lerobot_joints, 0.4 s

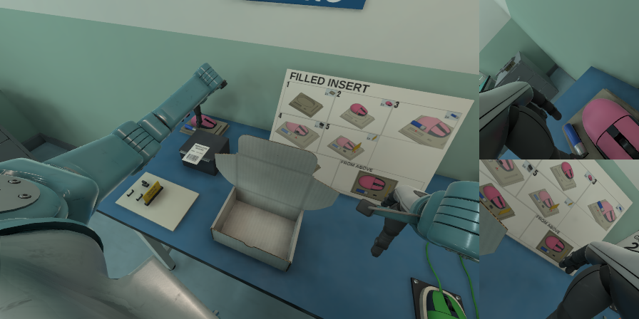R joints 95 30 -90 125 -132 93 -87, 469 -73 122, 0 0 -100, 100 0 0, 96, tips 15 -12 123, 21 106 124, 4 106 125. L joints 57 39 -22 63 3 -105 88, 548 565 50, -1 5 -100, 17 -98 -5, 40, tips 15 -8 124, 15 -82 125, 6 -44 65. Torso joints 247. Base. Head 36 47. Camera 157 47 501, 55 41 -73, 59 -81 0
{"right_j1.pos": 94.7, "right_j2.pos": 30.4, "right_j3.pos": -89.9, "right_j4.pos": 124.7, "right_j5.pos": -132.5, "right_j6.pos": 93.0, "right_j7.pos": -86.8, "right_grip.pos": 100, "right_thumb_x.pos": 15.0, "right_thumb_y.pos": -12.0, "right_thumb_z.pos": 123.1, "right_index_x.pos": 21.2, "right_index_y.pos": 105.6, "right_index_z.pos": 124.3, "right_middle_x.pos": 4.0, "right_middle_y.pos": 106.3, "right_middle_z.pos": 125.3, "left_j1.pos": 56.9, "left_j2.pos": 39.2, "left_j3.pos": -22.0, "left_j4.pos": 63.2, "left_j5.pos": 2.7, "left_j6.pos": -104.8, "left_j7.pos": 87.9, "left_grip.pos": 41, "left_thumb_x.pos": 15.3, "left_thumb_y.pos": -8.5, "left_thumb_z.pos": 124.1, "left_index_x.pos": 15.4, "left_index_y.pos": -82.5, "left_index_z.pos": 125.4, "left_middle_x.pos": 6.0, "left_middle_y.pos": -43.9, "left_middle_z.pos": 65.0, "t1.pos": 246.8, "forward.pos": 0.0, "left.pos": 0.0, "turn_left.pos": 0.0, "pan.pos": 36.3, "tilt.pos": 46.6}

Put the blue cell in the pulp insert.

{"right_j1.pos": 94.7, "right_j2.pos": 30.4, "right_j3.pos": -89.9, "right_j4.pos": 124.7, "right_j5.pos": -132.5, "right_j6.pos": 93.0, "right_j7.pos": -86.8, "right_grip.pos": 100, "right_thumb_x.pos": 15.0, "right_thumb_y.pos": -12.0, "right_thumb_z.pos": 123.1, "right_index_x.pos": 21.2, "right_index_y.pos": 105.6, "right_index_z.pos": 124.3, "right_middle_x.pos": 4.0, "right_middle_y.pos": 106.3, "right_middle_z.pos": 125.3, "left_j1.pos": 57.8, "left_j2.pos": 39.6, "left_j3.pos": -21.8, "left_j4.pos": 64.5, "left_j5.pos": 2.7, "left_j6.pos": -106.6, "left_j7.pos": 87.0, "left_grip.pos": 39, "left_thumb_x.pos": 15.2, "left_thumb_y.pos": -10.2, "left_thumb_z.pos": 124.2, "left_index_x.pos": 16.1, "left_index_y.pos": -82.8, "left_index_z.pos": 125.4, "left_middle_x.pos": 6.0, "left_middle_y.pos": -43.1, "left_middle_z.pos": 74.2, "t1.pos": 246.8, "forward.pos": -0.1, "left.pos": 0.1, "turn_left.pos": 0.0, "pan.pos": 36.3, "tilt.pos": 46.6}
